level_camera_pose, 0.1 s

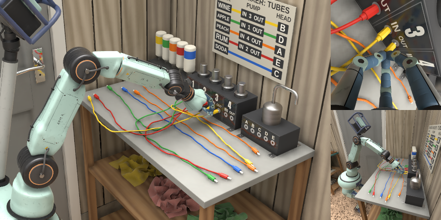R 186 918 1683, 59 68 43, 78 -36 -51, 0, tips 0 -7 148, 6 4 148, -6 3 148. Base. Camera 975, 1 48 88, 100 -1 0
R547729671559568543578464449000t500500500i500500500m500500500 B500500500

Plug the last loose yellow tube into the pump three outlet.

R547729671559568544578466448000t500508496i490494493m511494494
